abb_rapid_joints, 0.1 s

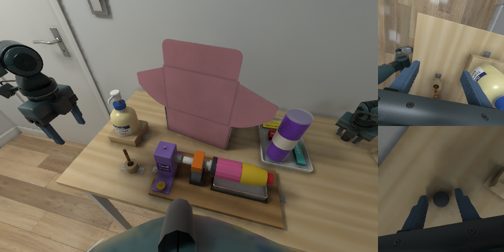R joints 79 56 -116 36 -87 44 48, 531 -687 19, 25 -40 -88, -84 -53 1, 48. L joints 111 61 -114 100 99 -84 -70, 461 330 180, 0 0 -100, 96 -28 0, 74. Torso joints 370. Base. Head -3 44. Camera 111 -4 521, 71 -3 -70, -5 -100 0
T_ROB_R: MoveAbsJ [79.2,55.8,-115.8,36.4,-87.3,43.7,47.6], vmax, fine, tool0;
T_ROB_R: g_MoveTo 48.5;
T_ROB_L: MoveAbsJ [111.3,60.6,-113.6,99.6,99.4,-83.8,-70.1], vmax, fine, tool0;
T_ROB_L: g_MoveTo 74.0;
Set_torso [369.7];
Set_base [0.0,0.0,0.0];
Set_head [-2.8,44.3];

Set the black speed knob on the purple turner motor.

T_ROB_R: MoveAbsJ [79.3,55.8,-115.8,36.5,-87.4,43.7,47.7], vmax, fine, tool0;
T_ROB_R: g_MoveTo 8.5;
